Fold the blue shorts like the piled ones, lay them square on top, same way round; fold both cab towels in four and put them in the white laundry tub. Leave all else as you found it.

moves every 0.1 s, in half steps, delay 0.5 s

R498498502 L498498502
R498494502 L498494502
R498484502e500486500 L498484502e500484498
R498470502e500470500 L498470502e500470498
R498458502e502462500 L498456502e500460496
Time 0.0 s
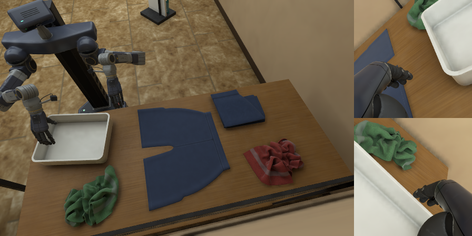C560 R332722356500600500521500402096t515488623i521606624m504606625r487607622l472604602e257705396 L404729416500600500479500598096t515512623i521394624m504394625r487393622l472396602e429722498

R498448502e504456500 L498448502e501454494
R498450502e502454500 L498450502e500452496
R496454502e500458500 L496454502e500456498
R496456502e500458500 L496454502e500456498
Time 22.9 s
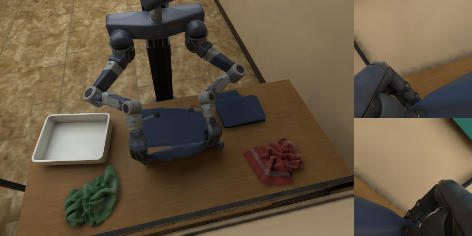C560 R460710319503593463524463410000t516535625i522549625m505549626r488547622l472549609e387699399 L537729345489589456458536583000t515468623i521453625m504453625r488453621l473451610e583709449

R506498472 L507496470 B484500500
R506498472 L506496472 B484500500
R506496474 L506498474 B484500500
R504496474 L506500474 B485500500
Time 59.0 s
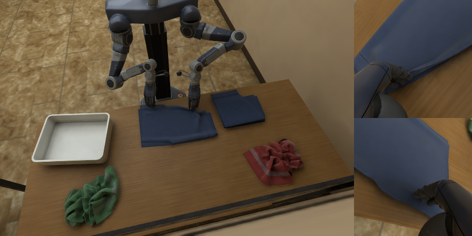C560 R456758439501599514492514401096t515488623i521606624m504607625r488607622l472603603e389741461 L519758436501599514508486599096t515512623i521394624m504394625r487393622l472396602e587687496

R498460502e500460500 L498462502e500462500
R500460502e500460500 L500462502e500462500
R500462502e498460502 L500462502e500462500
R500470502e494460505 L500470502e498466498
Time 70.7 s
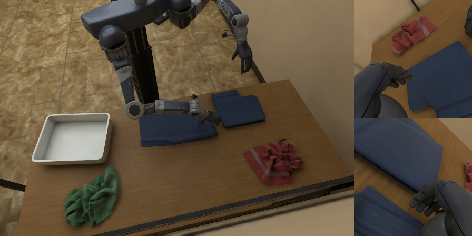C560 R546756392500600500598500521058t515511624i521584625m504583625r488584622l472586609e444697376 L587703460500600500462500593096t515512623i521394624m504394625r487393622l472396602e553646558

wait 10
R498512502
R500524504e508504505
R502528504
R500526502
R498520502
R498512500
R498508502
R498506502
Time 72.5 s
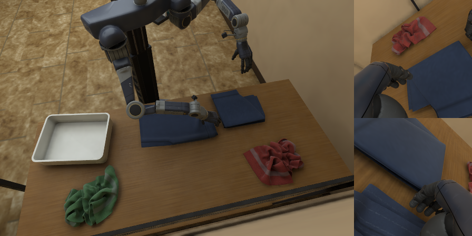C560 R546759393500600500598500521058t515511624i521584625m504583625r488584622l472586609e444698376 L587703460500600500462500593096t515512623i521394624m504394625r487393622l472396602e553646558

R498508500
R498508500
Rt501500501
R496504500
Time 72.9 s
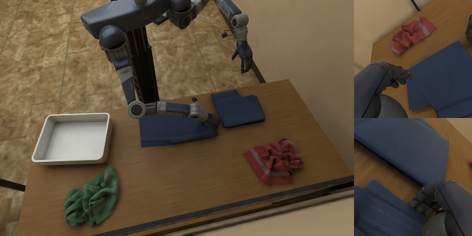C560 R547764393500600500598500521058t515511624i521584625m504583625r488584622l472586609e445699378 L587703460500600500462500593096t515512623i521394624m504394625r487393622l472396602e553646558

L498498500
hold
Rt501502500i500498500m500498500r500498500l500497500
R494506499t500504500i500495500m500495500r500495500l500495500
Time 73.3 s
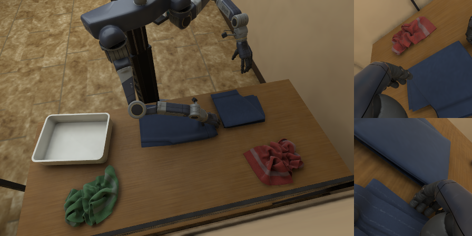C560 R547765393500600500598500521058t514510624i521584625m504583625r488584622l472586609e445700378 L587703460500600500462500593096t515512623i521394624m504394625r487393622l472396602e553646558

R490508499l500495500
R490508499t500505500i500495500m500495500r500495500l500495500
R490508499i500495500m500495500r500495500l500495500
R488508499t500504500i500495500m500495500r500495500l500495500
R488508499t500504500i500495500m500495500r500494500l500495500
R488508499t500504500i500494500m500495500r500494500l500495500
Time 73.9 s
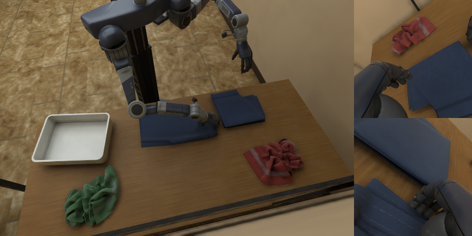C560 R547765393500600500598500521054t515511624i521581626m504580625r488581622l472582609e446700378 L587703460500600500462500593096t515512623i521394624m504394625r487393622l472396602e553646558

R488508499t500504500i500494500m500495500r500494500l500495500
R488508499t500504500i500494500m500495500r500494500l500495500
R488508497t501504500i500494500m500495500r500494500l500495500
R488508497t501504501i500494500m500495500r500494500l500495500
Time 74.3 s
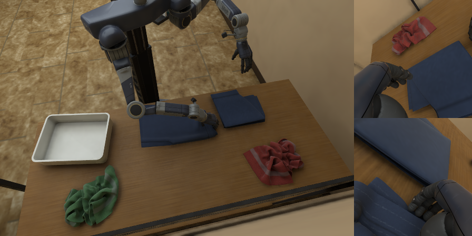C560 R545765393500600500598500521044t515516624i521575626m504575625r488575622l472576609e444700378 L587703460500600500462500593096t515512623i521394624m504394625r487393622l472396602e553646558

R488508499i500493500m500495500r500494499l500495500
R488508499t500504500i500493499m500495500r500494499l500495500
R488510499t500505500i500492499m500495500r500494500l500495500
R488510499i500493499m500495500r500495500l500495500
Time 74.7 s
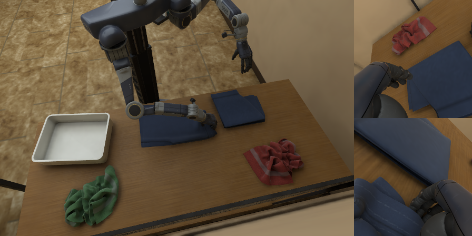C560 R544765393500600500598500521033t514521624i521569626m504569625r488567622l472569609e443700378 L587703460500600500462500593096t515512623i521394624m504394625r487393622l472396602e553646558

R488508499t500504501i500494500m500495500r500495500l501495500
R488510499t500504501i500493500m500494500r500494500l501495500
R486510499t500505500i500492499m500494499r500494500l500495500
Rt500506500i500491499m500494500r500494499l500495500
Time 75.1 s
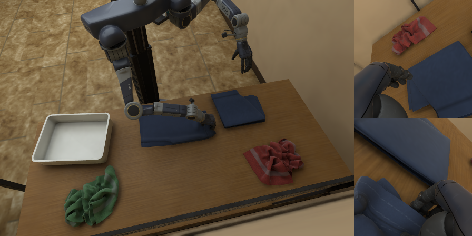C560 R543765392500600500598500521022t515526624i521562626m504563625r488560621l472563609e441701378 L587703460500600500462500593096t515512623i521394624m504394625r487393622l472396602e553646558

Rt500507500i500496499m500494500r500493499l500495500
Rt500501499m500493499l500495500
Rt500501499m500492498l500496500
Rt501515496i499488496m500494497
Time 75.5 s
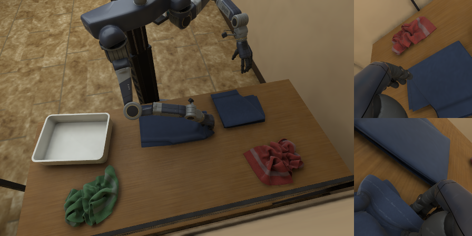C560 R542764392501600500598499521012t515530625i521558627m504558626r488555622l473557609e440701378 L587703460500600500462500593096t515512623i521394624m504394625r487393622l472396602e553646558

Rt503529490i498481493m500492495
Rt505541481i498475489m501489493
hold
hold
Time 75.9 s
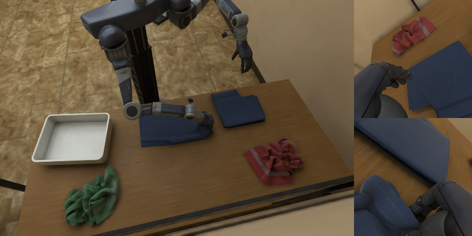C560 R541764392501600500598499521009t515531625i521556627m504554627r487548622l472551609e439701377 L587703460500600500462500593096t515512623i521394624m504394625r487393622l472396602e553646558

Ri499476489
hold
Rm500488494
hold
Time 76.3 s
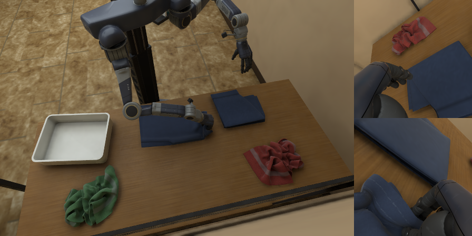C560 R541764392501600500598499521004t515535624i520554626m504553626r487548622l473549609e439701377 L587703460500600500462500593096t515512623i521394624m504394625r487393622l472396602e553646558

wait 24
R492480499500500500500e495490490
R490450499500500498500e488482481
R488438499502500496500i498476489e483482483
R484438497502500496500t504537482e481482484
R480440498500500496500
R476444496500500496500m500487494
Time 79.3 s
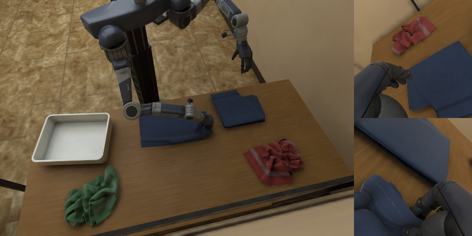C560 R541764392501600500598499521004t516535624i521554627m505553626r487548622l473549609e439701377 L587703460500600500462500593096t515512623i521394624m504394625r487393622l472396602e553646558

R474448494t504538481m500487493
R472448494500500496500
R468450493500500496500i497475488
R464452493502500496500e467484489
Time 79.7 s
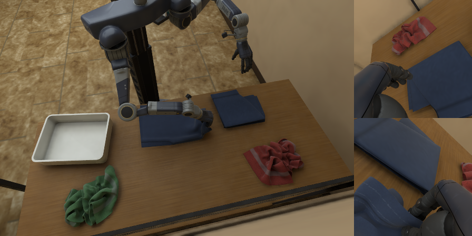C560 R538751391503600501598497521003t516535624i521553626m505553626r487547622l473549609e435698374 L587703460500600500462500593096t515512623i521394624m504394625r487393622l472396602e553646558

R462454493
R458458492500500498500
R458460492500500496500
R456462492
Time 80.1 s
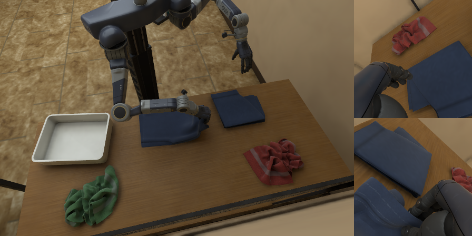C560 R533739390506600501598494521002t516535624i521553627m502552626r487547622l473549609e429695371 L587703460500600500462500593096t515512623i521394624m504394625r487393622l472396602e553646558

R453464490502500498500
R451468490502500496500
R451472490500500496500e451494506
R449474490500500498500e451492506
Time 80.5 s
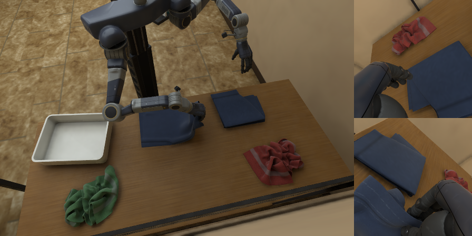C560 R524730388508600501597491521002t517535624i522553627m502552626r487547622l473549609e420692369 L587703460500600500462500593096t515512623i521394624m504394625r487393622l472396602e553646558

R447478489502500498500e451498512
R451482490502500496500e452502516
R470490495
R490496499
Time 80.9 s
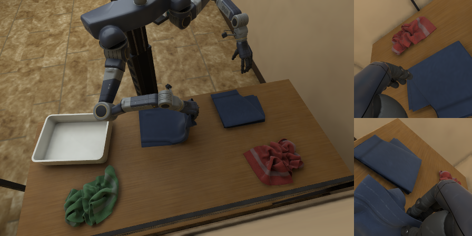C560 R514722386512599502597488521002t517535624i522553627m502552626r487547622l473549609e410692370 L587703460500600500462500593096t515512623i521394624m504394625r487393622l472396602e553646558

R498498500
hold
hold
hold
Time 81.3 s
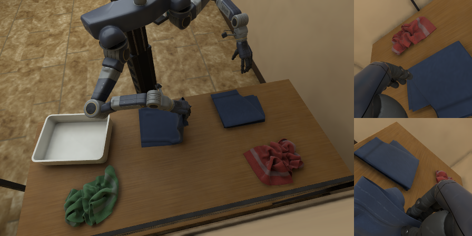C560 R504718384514599503597486520002t517535624i522553627m502552626r487547622l473549609e398691373 L587703460500600500462500593096t515512623i521394624m504394625r487393622l472396602e553646558

hold
hold
hold
hold
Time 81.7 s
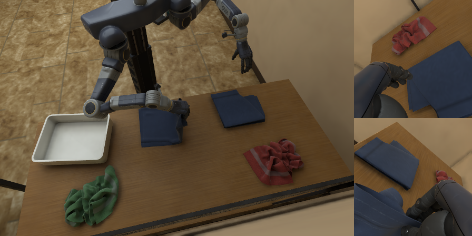C560 R504718384514599503597486520002t517535624i522553627m502552626r487547622l473549609e397691373 L587703460500600500462500593096t515512623i521394624m504394625r487393622l472396602e553646558

hold
hold
hold
hold
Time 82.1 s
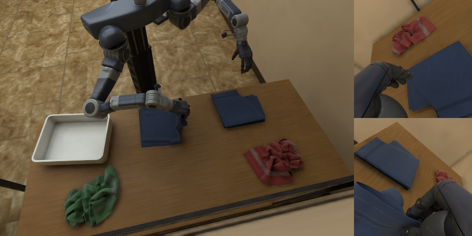C560 R504718384514599503597486520002t517535624i522553627m502552626r487547622l473549609e397691373 L587703460500600500462500593096t515512623i521394624m504394625r487393622l472396602e553646558

hold
hold
hold
hold
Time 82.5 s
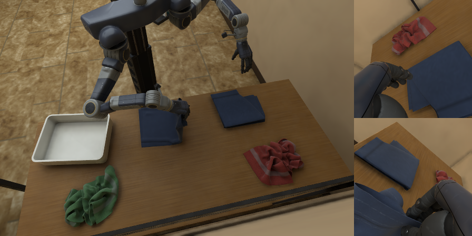C560 R504718384514599503597486520002t517535624i522553627m502552626r487547622l473549609e397691373 L587703460500600500462500593096t515512623i521394624m504394625r487393622l472396602e553646558

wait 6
R474494496500500498500
R451490490
R443490489500500496500
R443492489500500496500
R443496489500500496500
R445500489e452506540
R445504489502498498500e456504540
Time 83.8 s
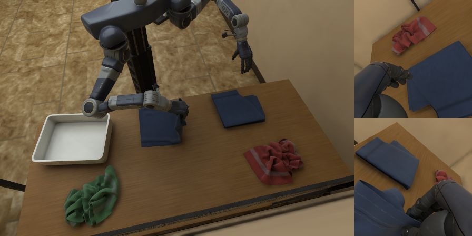C560 R500717383514599503597485520002t517535624i522553627m502552626r487547622l473549609e395692375 L587703460500600500462500593096t515512623i521394624m504394625r487393622l472396602e553646558

R445508489502498496500e460510545
R445512489500500496500
R447512489500500498500
R447516489500500498500
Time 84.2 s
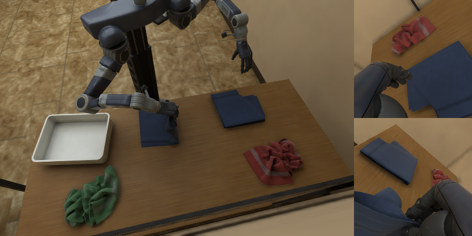C560 R489716381517598503596482520002t517535624i522553627m502552626r487547622l473549609e384694383 L587703460500600500462500593096t515512623i521394624m504394625r487393622l472396602e553646558

R449520490502500496500
R451524490
R453526490500500498500
R453528492500500498500e484508543
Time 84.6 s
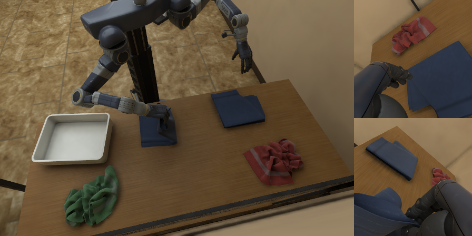C560 R476718378520598504596479521002t517535624i522553627m502552626r487547622l473549609e374697394 L587703460500600500462500593096t515512623i521394624m504394625r487393622l472396602e553646558

R456530492500500496500e479494534
R466528495500498496500e450430500
R470528495e438384475
R467530491502502500500e458398476
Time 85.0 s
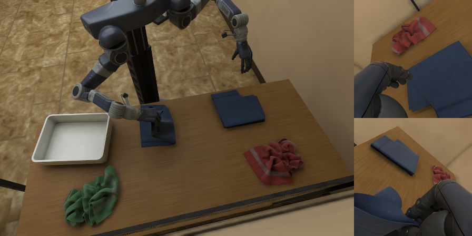C560 R465723376523597505595477521002t517535624i522553627m502552626r487547622l473549609e369700405 L587703460500600500462500593096t515512623i521394624m504394625r487393622l472396602e553646558

R467534491502502498500e475430488
R466540493500500496500e484452495
R468544495e492474497
R470546495e496490500
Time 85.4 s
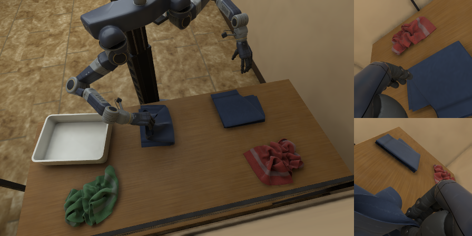C560 R458729374525597505594474521002t517535624i522553627m502552626r487547622l473549609e362695411 L587703460500600500462500593096t515512623i521394624m504394625r487393622l472396602e553646558

R474546496e500502500
R478548496e504510498
R482552498e506520501
R486552499t503538481e508526503
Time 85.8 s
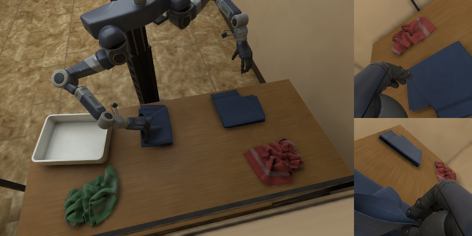C560 R450739372527596506594473520002t517535624i522553627m502552626r487547622l473549609e356678408 L587703460500600500462500593096t515512623i521394624m504394625r487393622l472396602e553646558

R488552499e510530503
R492548501e510528503
R496528502e506516501
hold
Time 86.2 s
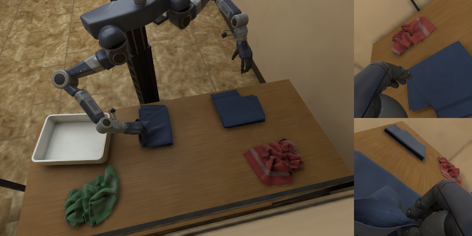C560 R445750371527596506594472520002t517535624i522553627m502552626r487547622l473549609e356678408 L587703460500600500462500593096t515512623i521394624m504394625r487393622l472396602e553646558

hold
hold
hold
R500500502500500502500t503537482i496476489m502489494r500501500l500501500
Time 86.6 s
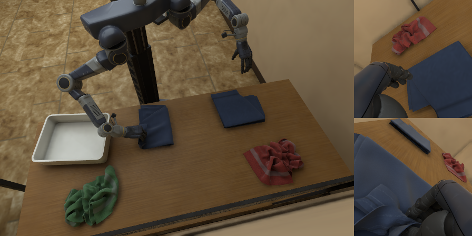C560 R443760371527596506594472520002t517535624i522553627m502552626r487547621l473549609e358684409 L587703460500600500462500593096t515512623i521394624m504394625r487393622l472396602e553646558

R500498502500500504500t501522491i498490496m502501498r499510502l497509502
R500496502498500506500t499493500i499515501m501520501r498527503l496523503
R500494502t498474501i499527500m501530501r499535501l500533500
R500494502500502504500t498468500i499528498m501523499r501523499l502527498
R500496500499502506500t499476499m501515498r502509498
R500496500498500506500t500492499i500509499m501507499r501506498l501507498
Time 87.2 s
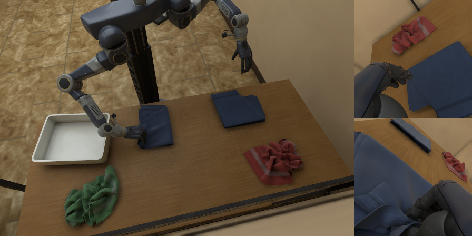C560 R442761371526596506594473520002t517535624i522554627m502552626r487547621l473549609e358684408 L587703460500600500462500593096t515512623i521394624m504394625r487393622l472396602e553646558

R500494502498500504500t500500499l501503499
R500494502500500504500t500502500i500501500
R500494502499500506500
R498486500497500508500
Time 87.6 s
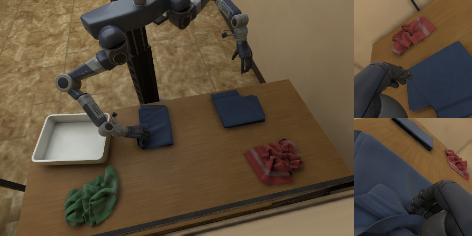C560 R443760371523597505595476521038t515521625i521572627m503575627r486577624l470577612e357682407 L587703460500600500462500593096t515512623i521394624m504394625r487393622l472396602e553646558

R496478500497500510500
R494474499497500512500
R498472502497500512500e502454476
R510464501497500510500e509452469
